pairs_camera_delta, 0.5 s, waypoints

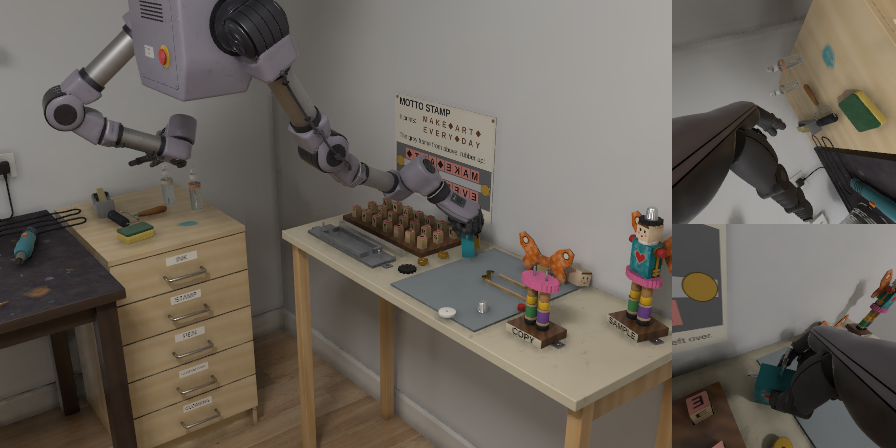R 347 23 2028, 18 79 59, 93 7 -37, 15, tips 15 25 124, 22 67 125, 5 43 74, -11 40 65, -27 38 59. L -553 -177 2202, -89 38 26, -23 13 -97, 96, tips 15 12 123, 26 -105 124, 5 -106 125, -16 -106 122, -40 -102 103. Base. Camera 1643, -3 -93 -37

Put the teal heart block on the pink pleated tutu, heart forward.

R: position x=+13 y=-20 z=-87 rotation rx=+0.4 ry=-7.1 rz=-1.9 grip=-15 thumb thumb_x=+3 thumb_y=+25 thumb_z=-7 index index_x=-2 index_y=-23 index_z=-8 middle middle_x=+0 middle_y=+0 middle_z=-6 ring ring_x=+0 ring_y=+0 ring_z=-6 little little_x=+0 little_y=+0 little_z=-4 | L: position x=+0 y=+0 z=+0 | base forward=+0 left=+0 turn_left=+0.0
